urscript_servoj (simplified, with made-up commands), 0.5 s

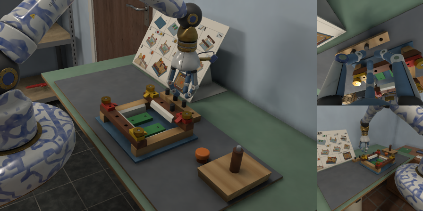R joints -26 52 -41 82 35 61 122, 603 10 93, -1 -1 -100, -81 -59 1, 22, tips 0 -19 147, 16 10 146, -17 9 147. Torso joints 580. Base. Camera 1 -744 609, 48 71 -51, 84 -54 3
servoj([-0.4608, 0.8993, -0.7172, 1.4233, 0.6159, 1.0574, 2.1373])
rq_move(215)
set_thumb([0.000, -0.019, 0.147])
set_index([0.016, 0.010, 0.146])
set_middle([-0.017, 0.009, 0.147])
set_torso([0.580])
set_base([0.000, 0.000, 0.0000])

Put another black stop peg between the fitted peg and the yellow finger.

servoj([-0.4458, 0.9350, -0.6880, 1.3934, 0.6241, 1.0314, 2.0947])
set_middle([-0.016, 0.009, 0.147])
